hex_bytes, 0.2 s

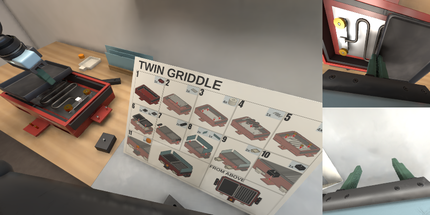R 483 315 -1, 0 100 1, 91 0 -42, 80. L -413 305 383, 9 98 19, -92 1 39, 4. Base. Head 10 50. Camera 428, 0 77 64, 100 0 0

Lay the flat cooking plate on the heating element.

8008008008008008004558007FF8007F5800801FF2800800800800800
